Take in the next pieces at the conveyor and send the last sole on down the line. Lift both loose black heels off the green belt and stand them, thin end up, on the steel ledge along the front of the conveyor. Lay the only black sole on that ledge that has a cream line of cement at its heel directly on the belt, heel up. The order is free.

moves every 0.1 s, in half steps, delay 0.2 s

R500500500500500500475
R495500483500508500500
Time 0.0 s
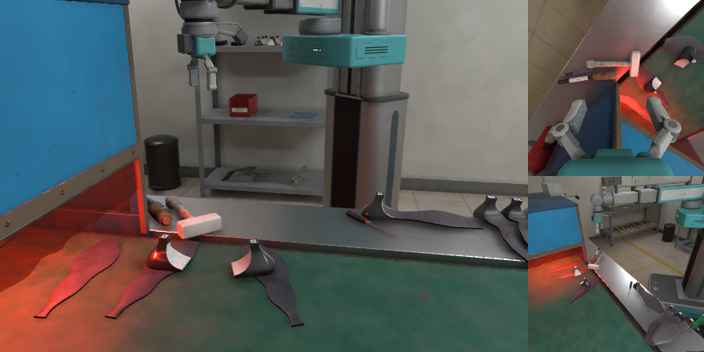C518 R468530485500600501556501417070e478481507

R489500457500520500500
R482500423500534500500
R474500398500546500500
R470500383500552500500
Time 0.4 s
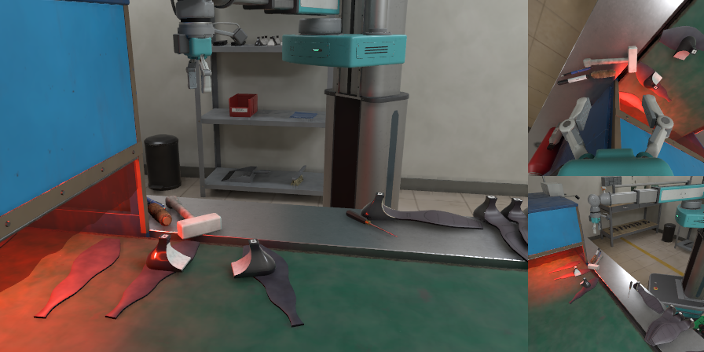C518 R466530476500600501544501410054e476481498

R471500380500554500500
R472500382500554500500
R471500385499554498500
R475500400497546499500
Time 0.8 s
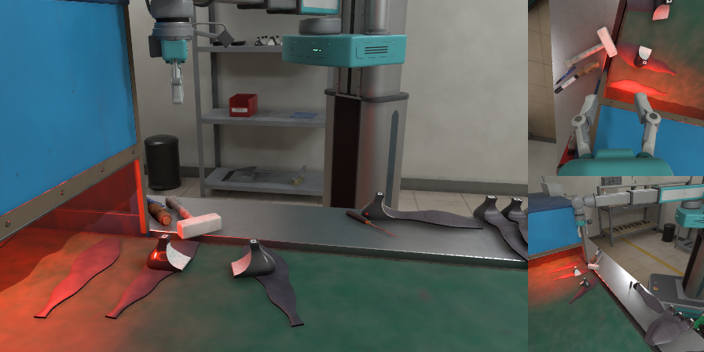C518 R459530450500600501505501400045e469481472

R481500426498534501500
R490498459500520500500
hold
hold
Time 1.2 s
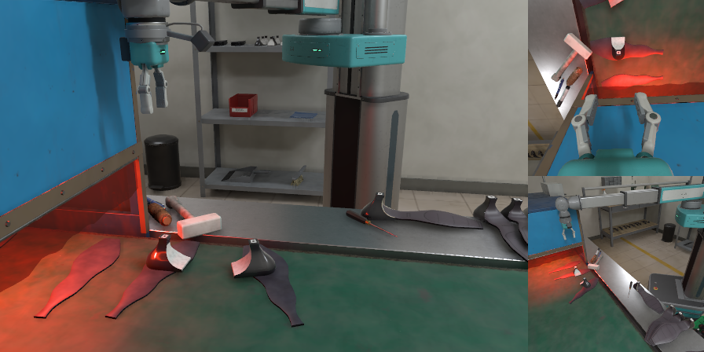C518 R455530433501600501478501402045e464481456

hold
hold
R500500500
R500506500e502506499
R500516500e502518499
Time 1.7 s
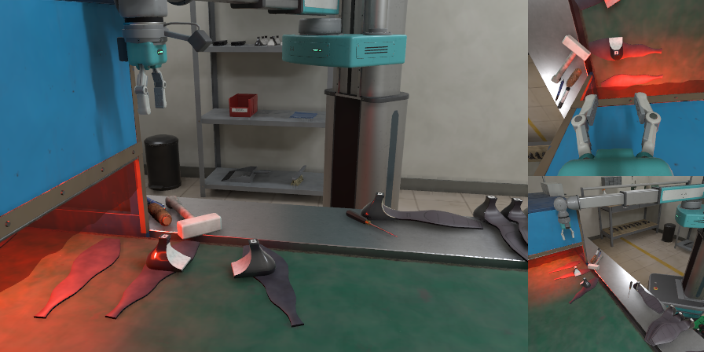C518 R455530433501600501478501402045e464481456

R500528500e502528499
R500538500e502536499
R500548500e502542499
R500556500e502544499
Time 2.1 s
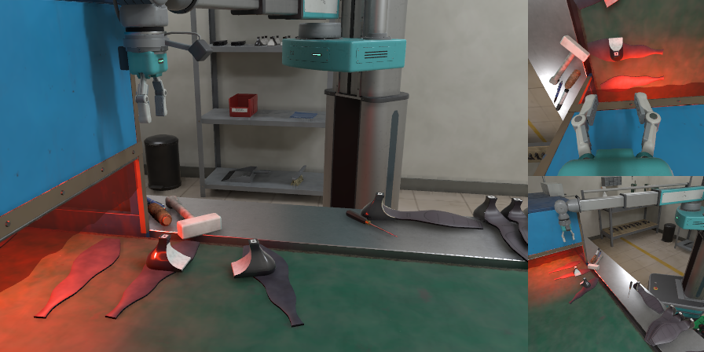C518 R455534433501600501478501402045e464485456

R500556500e502544499
R500556500e503544501
R500556500e502544499
R500558500e503544501
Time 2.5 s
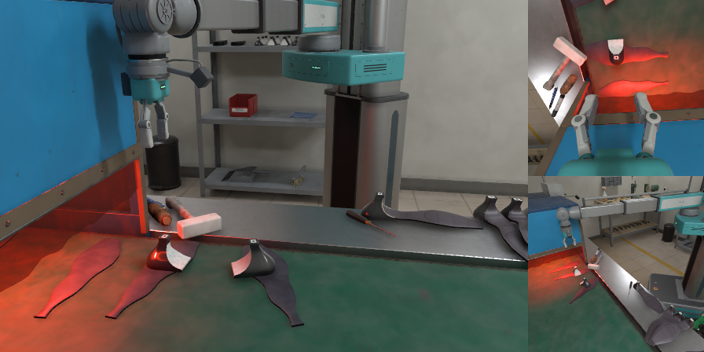C518 R455546433501600501478501402045e464497456

R500558500e503544501
R500556500e503544501
R500554500e503544501
R500556500e503544501
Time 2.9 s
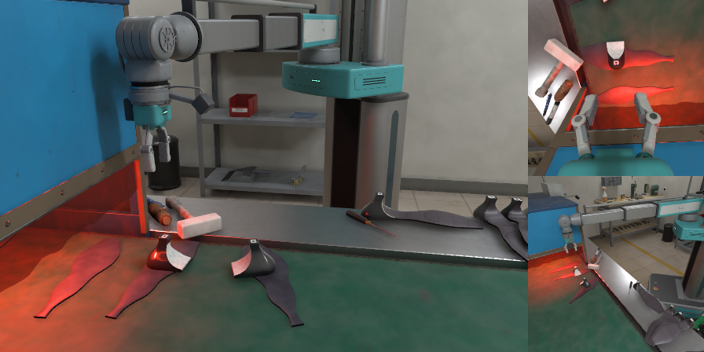C518 R455556433501600501478501402045e464507456

R500556500e501544502
R500556500e501544502
R501556502e501544502
R501556502e503544501
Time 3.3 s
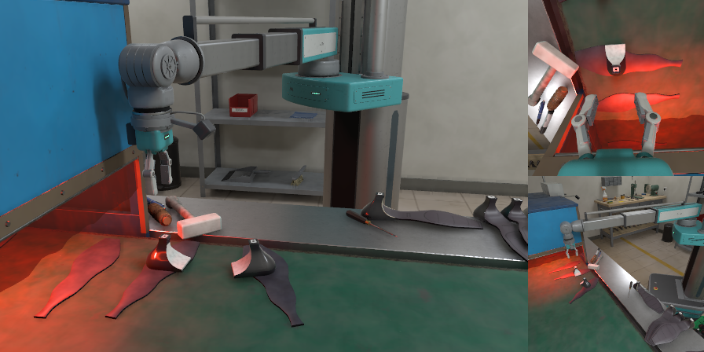C518 R455566433501600501478501402045e464517456

R500554500e503544501
R500550500e502544499
R500542500e500542500
R500526500e500528500
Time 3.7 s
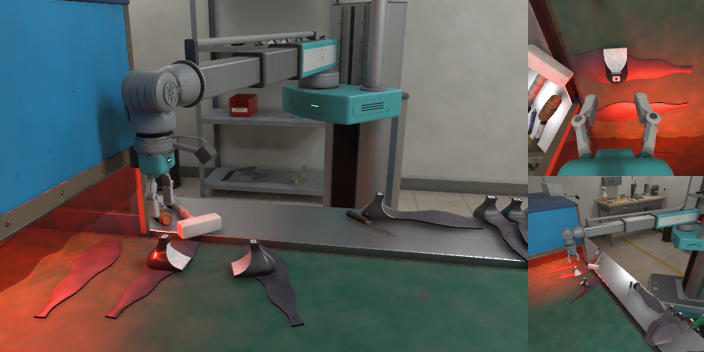C518 R455576433501600501478501402045e464527456

R500510500
hold
R500498500
hold
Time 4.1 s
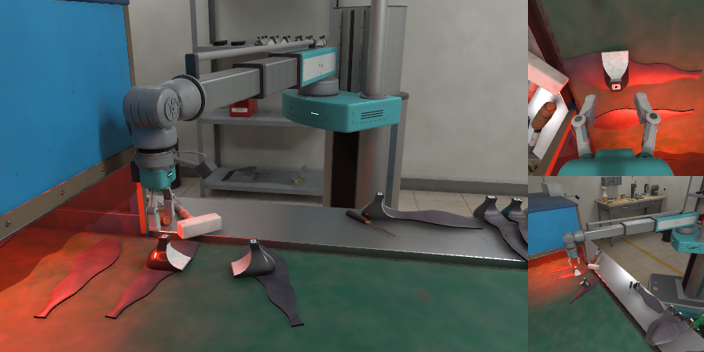C518 R455579433501600501478501402045e464531456

hold
R500502500
R500514500e503516501
R500532500e503532501
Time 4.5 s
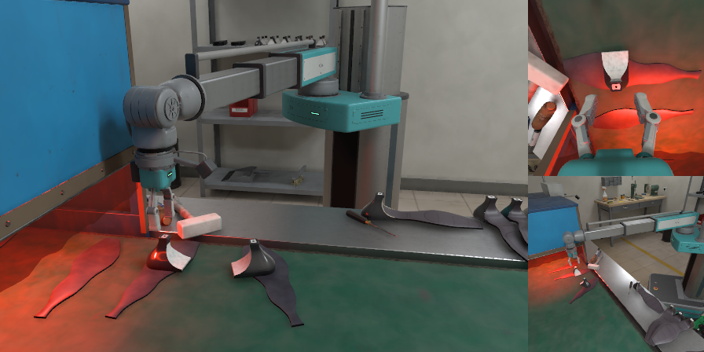C518 R455580433501600501478501402045e464531456

R500542500e503542501
R500540500e503540501
R500528500e501528502
hold
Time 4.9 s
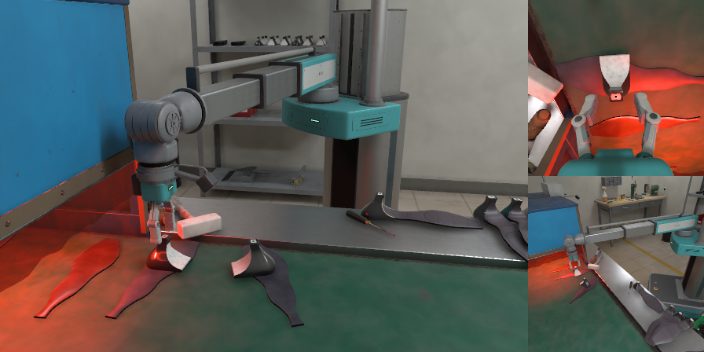C518 R455587433501600501478501402045e464539456

hold
hold
hold
R501500502500500500460
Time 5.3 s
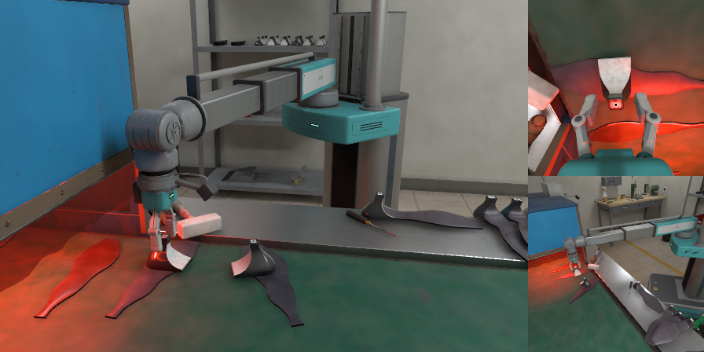C518 R455589433501600501478501402045e464540456

R501498502500500500460
R500500500500500500460
R500500500500500500460
hold
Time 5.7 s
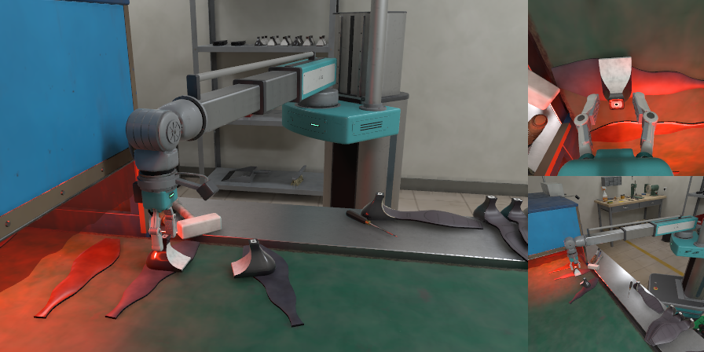C518 R455589433501600501478501402034e464540456

R500498500
hold
hold
hold
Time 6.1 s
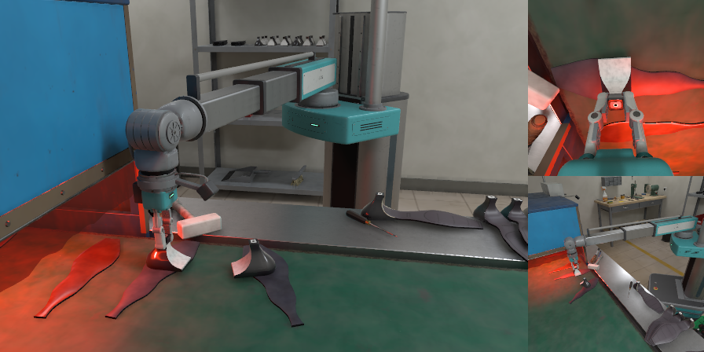C518 R455589433501600501478501402017e464540456

hold
R500498500
R500486500e503486501
R500470500e503470501
R501456502e503460501
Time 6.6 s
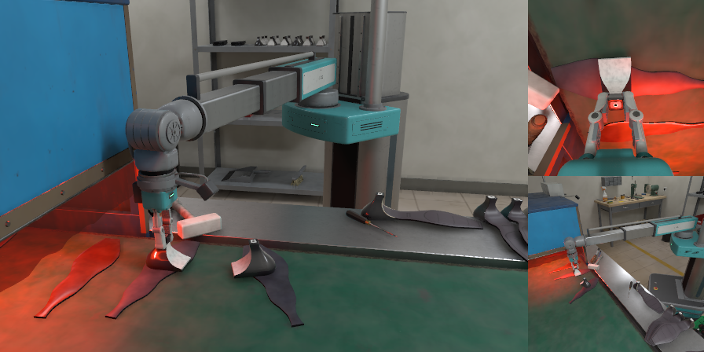C518 R455588433501600501478501402016e464539456

R500452500e503456501
R500458500e503460501
R500474500e503474501
hold
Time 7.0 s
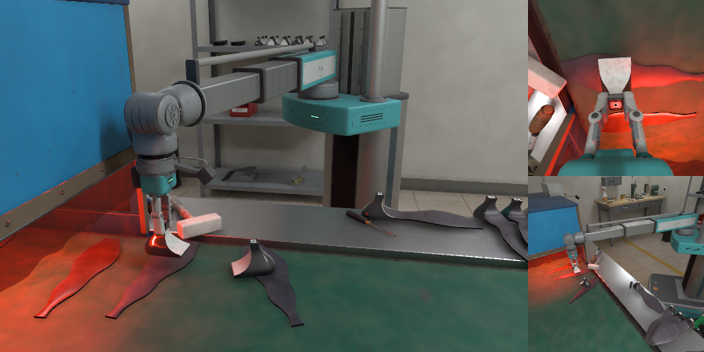C518 R455581433501600501478501402016e464532456

hold
hold
hold
R517500521
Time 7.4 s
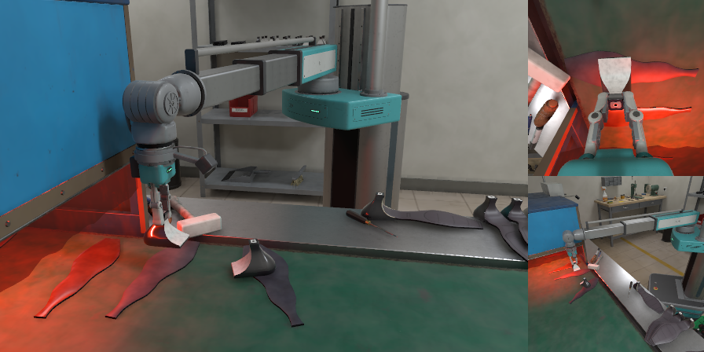C518 R455578433501600501478501402016e464529456

R537500543
R555498568
R567500581
R572500588
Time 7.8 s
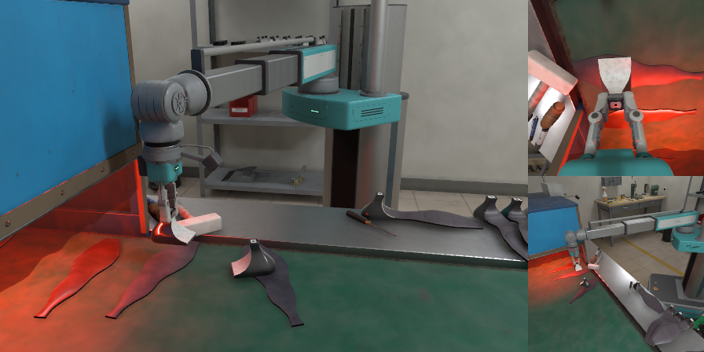C518 R460578439501600501478501402016e471529464

R573500589
R572500588
R574500587
R572500588
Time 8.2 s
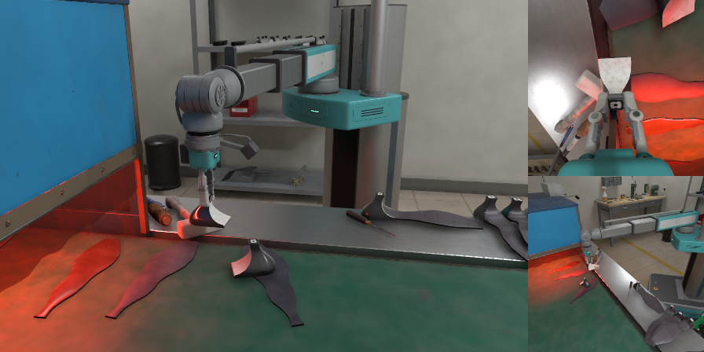C518 R476578459501600500478501402016e486529484

R568500585
R555500566500500500500
R538500545
R520500522
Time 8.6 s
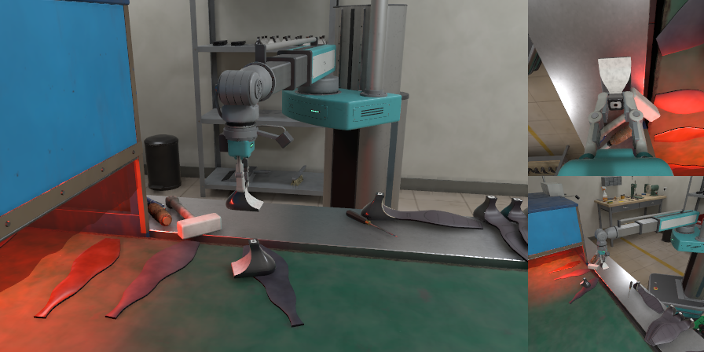C518 R491577477500600500478500402016e499529502

hold
hold
hold
hold
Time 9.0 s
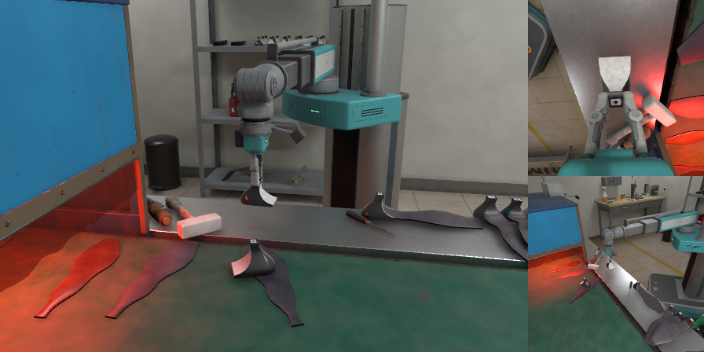C518 R495578481500600500478501402015e501529505

hold
R500510500e500510500
R500526500e500528500
R500540500e500538500
R500546500e500544500
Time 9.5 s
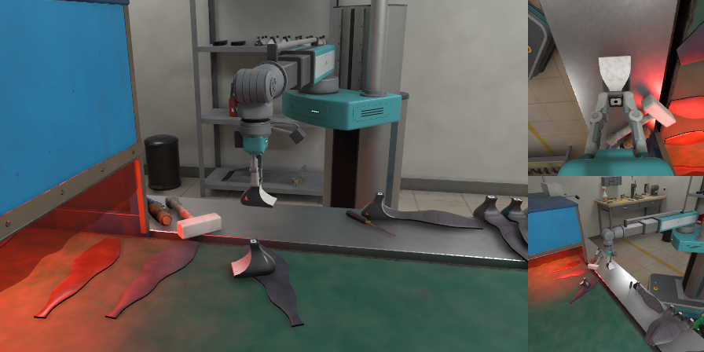C518 R495579481500600500478501402015e501531505

R500540500e500540500
R500524500e500526500
hold
hold
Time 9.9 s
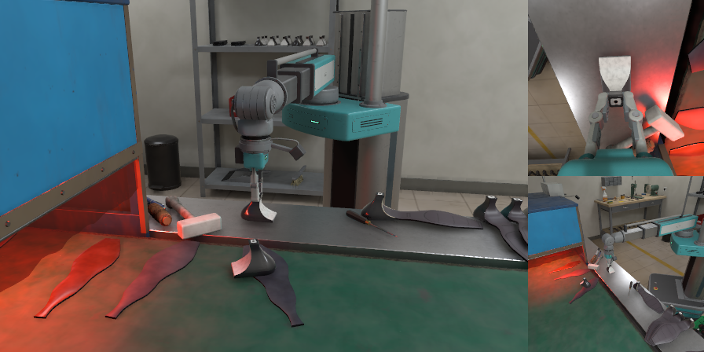C518 R495587481500600500478501402015e501538505

R500504500502500499529
hold
hold
hold
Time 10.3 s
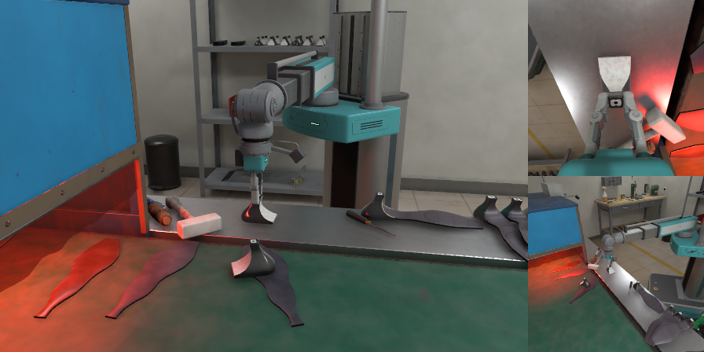C518 R495588481500600501478501402018e501539505

hold
hold
hold
hold
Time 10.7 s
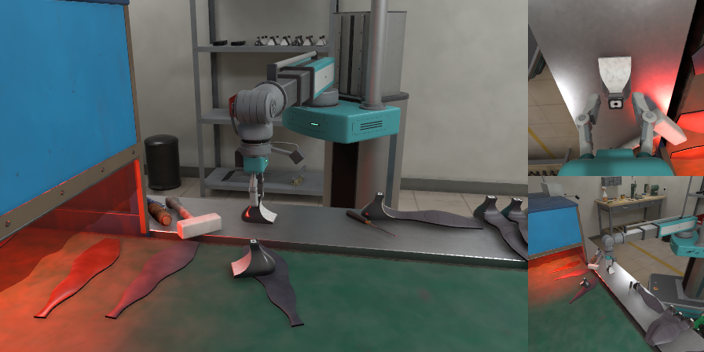C518 R495588481501600501478501402043e501539505

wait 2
R500496500
R500484500e501484502
R500468500e501468502
R501456502e501460502
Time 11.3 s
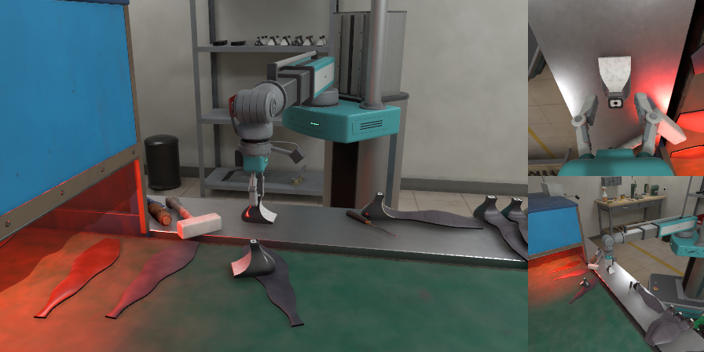C518 R495588481501600501478501402045e501539505

R501456502e501456502
R500466500e501466502
R499484498e500484500
hold
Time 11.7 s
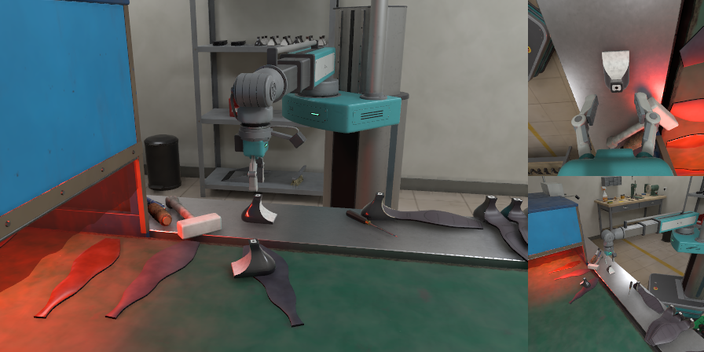C518 R495578482501600501478501402045e501529505

hold
hold
hold
R500500472500494500500
R500500440500486500500
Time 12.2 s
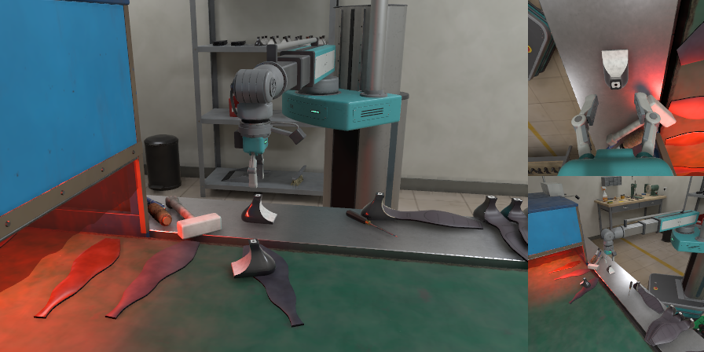C518 R495578481501600501478501402045e501529505

R499500408500480500500
R499500390498474501500
R497500380498472501500
R499500380500472500500
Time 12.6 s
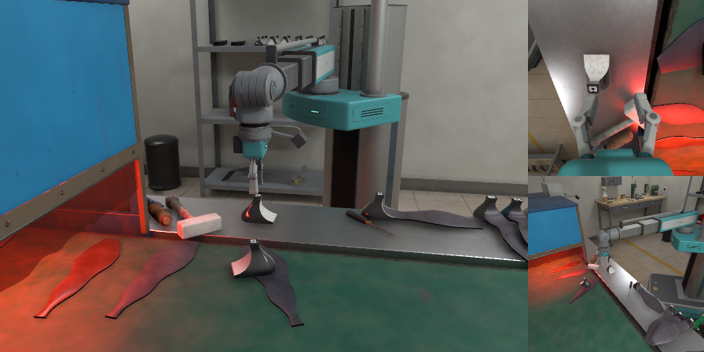C518 R495578466501600501490501401045e501529487

R499500380500472500500
R499500384500474500500
R499500408500478500500
R501500437500484500500
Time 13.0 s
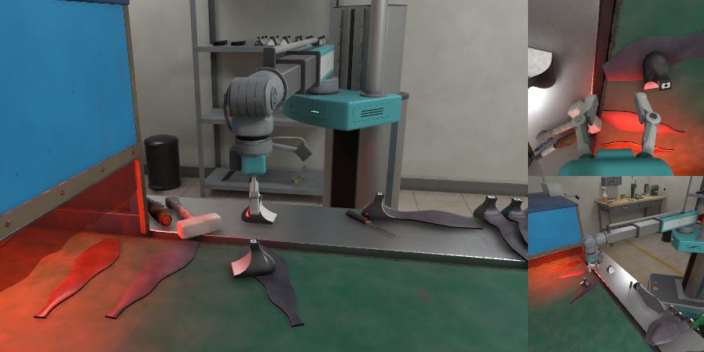C518 R494578440500600501511501401045e500529460

R501498471
hold
hold
hold
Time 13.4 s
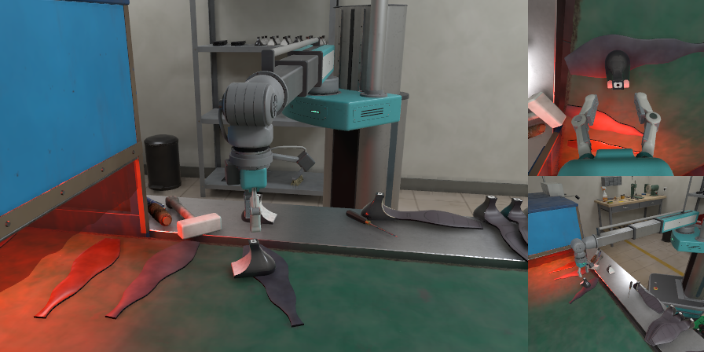C518 R494578428500600501521501402045e500529452

R500500500
R499510498e498510501
R500526500e498528501
R500542500e499538503
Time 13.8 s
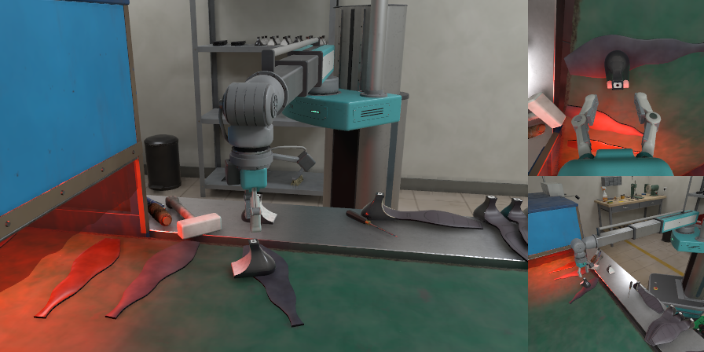C518 R494579428500600501520501402045e500530452

R500548500e501544502
R500542500e501544502
R500530500e501530502
hold
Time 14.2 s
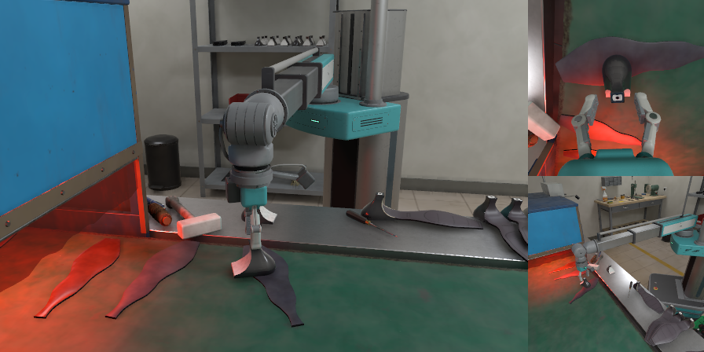C518 R494588428500600501520501402045e500539452

hold
hold
hold
R500500500498500501460
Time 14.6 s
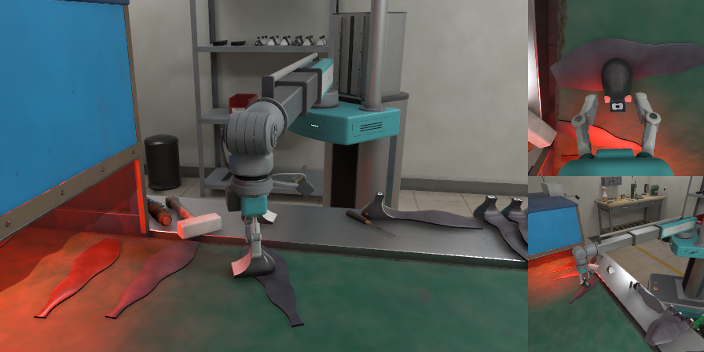C518 R494589428500600501520501402045e500540452

R500500500498500501460
R500500500500500500460
R500500500502500499460
hold
hold
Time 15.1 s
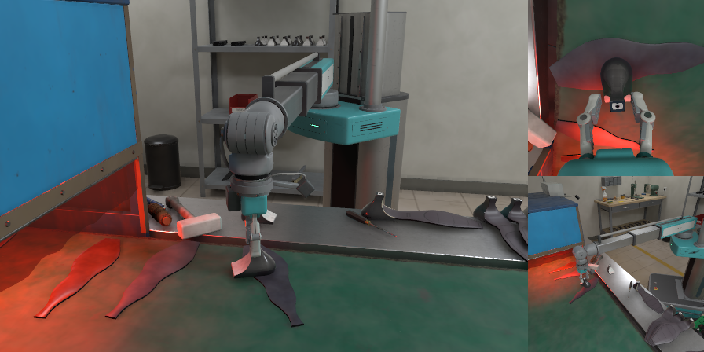C518 R494589428500600501520501402028e500540452

hold
hold
hold
hold
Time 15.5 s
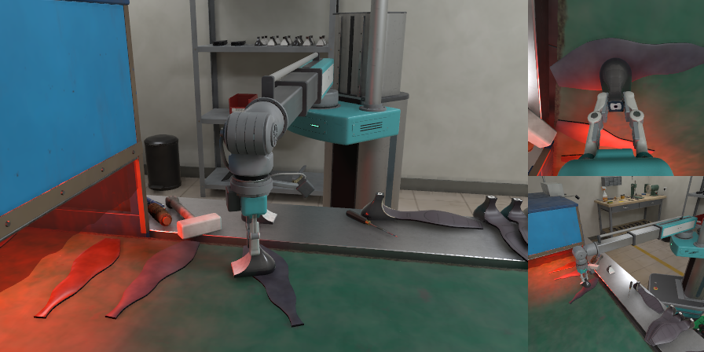C518 R494589428500600501520501402017e500540452

R500498500
R500486500e501488502
R500470500e501470502
R501456502e501460502
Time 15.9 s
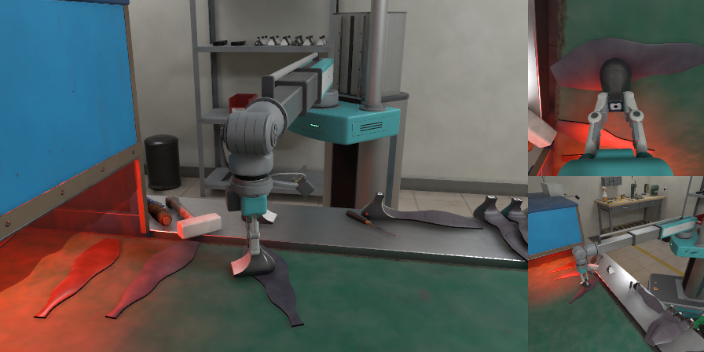C518 R494588428500600501520501402017e500539452

R500454500e501456502
R500460500e501460502
R500474500e501474502
hold
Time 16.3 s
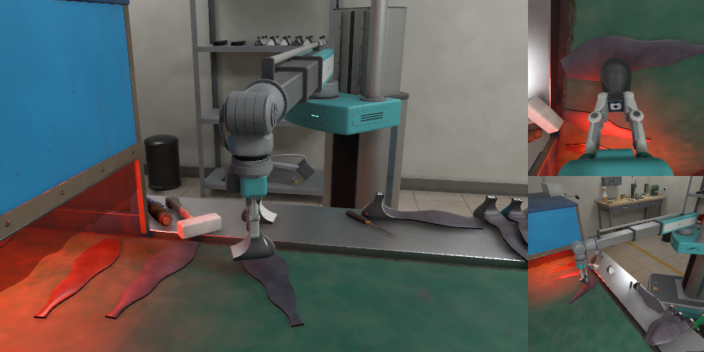C518 R494579428500600501520501402017e500530452

hold
hold
hold
R513500521
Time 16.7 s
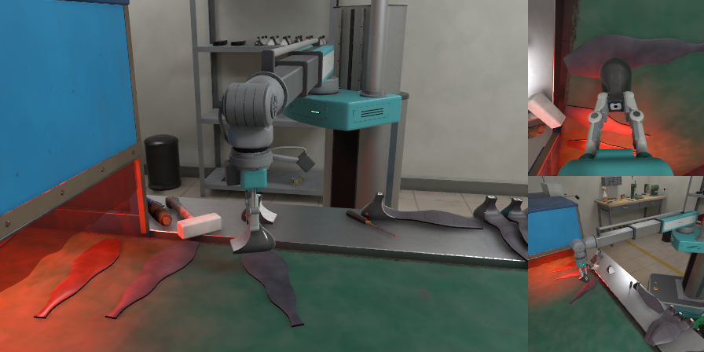C518 R494578428500600501520501402017e500529452

R528500543
R542498567
R550500581
R555498588
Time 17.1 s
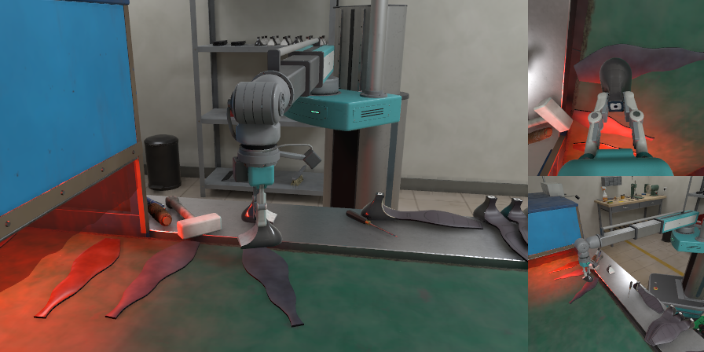C518 R500578437500600501520501402017e505529460

R556498585
R556500585
R554500586
R555500588
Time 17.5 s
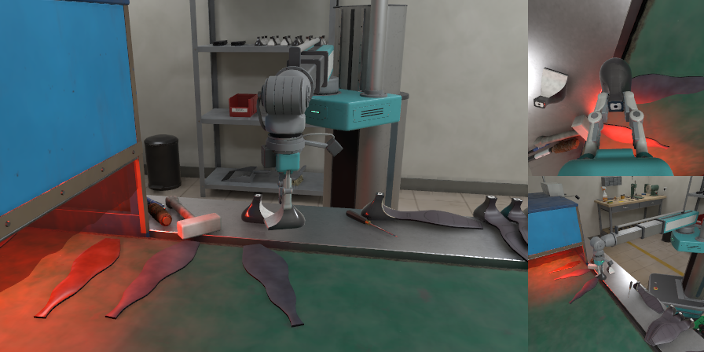C518 R512578456500600501520501402017e516529480

R553500582
R541500565
R529500545
R515500522
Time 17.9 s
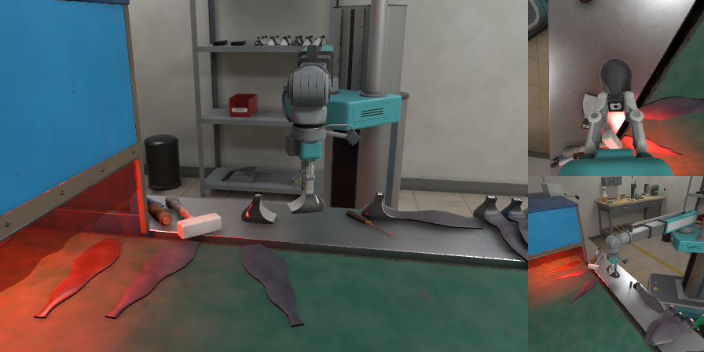C518 R523578473500600501520501402017e526529497

hold
hold
hold
R500502500
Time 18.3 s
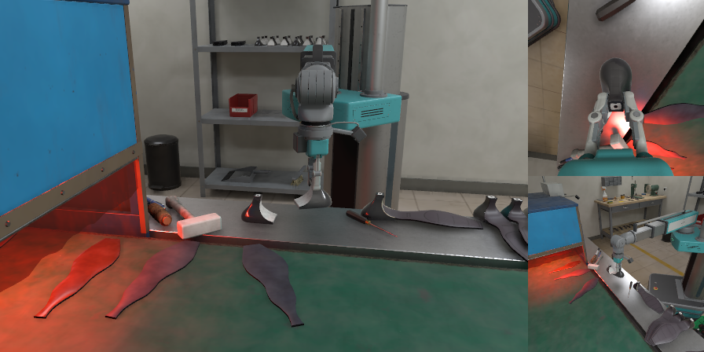C518 R525578476500600501520501402017e527529500

R500510500e499512503
R500526500e499526503
R500540500e499538503
R500546500e499544503
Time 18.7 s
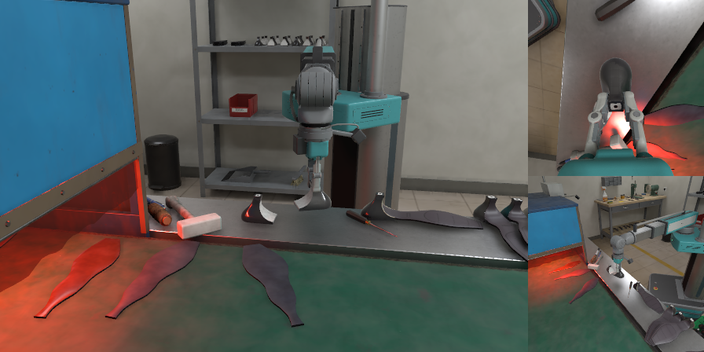C518 R525581476500600501520501402017e527532500

R500540500e499540503
R500524500e499524503
hold
hold
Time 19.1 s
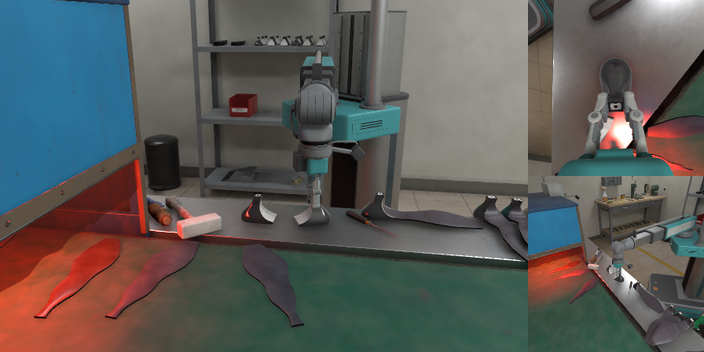C518 R525589476500600501520501402017e527540500

hold
hold
R498500501500500500528
hold
hold
